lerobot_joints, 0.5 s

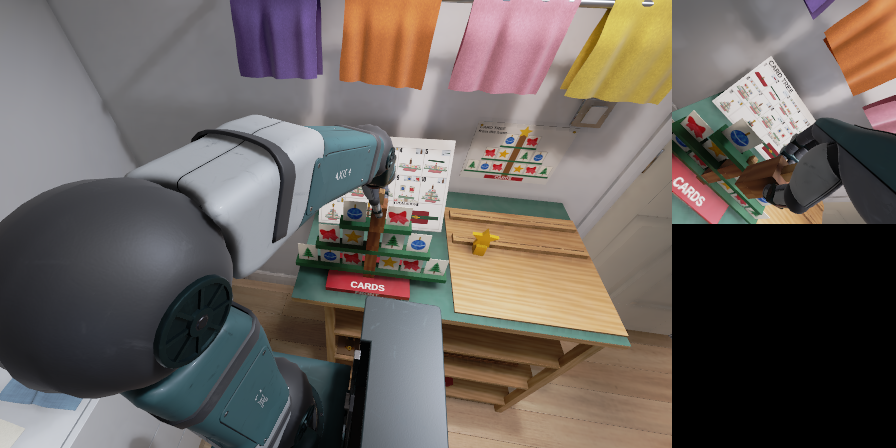R joints 106 -12 129 24 -21, -53 -403 1186, -22 0 -98, 1 -100 0, 27, tips 16 24 124, 21 66 126, 5 66 126. Torso joints 699. Base. Head -80 47. Camera -47 94 1650, 12 -67 -73, -98 -17 0
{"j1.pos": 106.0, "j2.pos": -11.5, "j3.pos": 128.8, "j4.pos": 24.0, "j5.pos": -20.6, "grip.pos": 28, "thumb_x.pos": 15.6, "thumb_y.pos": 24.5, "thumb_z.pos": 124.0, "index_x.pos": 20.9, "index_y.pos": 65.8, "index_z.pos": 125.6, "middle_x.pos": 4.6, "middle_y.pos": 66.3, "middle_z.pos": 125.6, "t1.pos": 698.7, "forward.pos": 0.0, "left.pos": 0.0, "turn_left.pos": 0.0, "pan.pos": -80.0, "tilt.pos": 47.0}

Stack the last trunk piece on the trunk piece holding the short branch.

{"j1.pos": 104.1, "j2.pos": -6.4, "j3.pos": 121.3, "j4.pos": 25.7, "j5.pos": -20.1, "grip.pos": 13, "thumb_x.pos": 17.2, "thumb_y.pos": 43.5, "thumb_z.pos": 119.0, "index_x.pos": 20.3, "index_y.pos": 53.3, "index_z.pos": 122.0, "middle_x.pos": 4.8, "middle_y.pos": 58.9, "middle_z.pos": 123.1, "t1.pos": 698.7, "forward.pos": 0.1, "left.pos": 0.0, "turn_left.pos": 0.0, "pan.pos": -80.0, "tilt.pos": 47.0}
